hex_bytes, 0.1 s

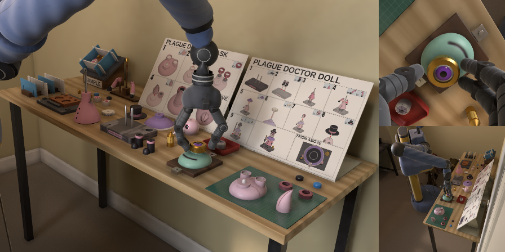R 51 489 1140, 0 100 -1, -100 0 -6, 53, tips 0 -39 177, 15 37 178, -15 37 178. Base. Camera 559, 2 36 93, 100 -5 0

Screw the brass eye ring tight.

7FA8028048047FF5A5A67800800800800800800800800800800800800
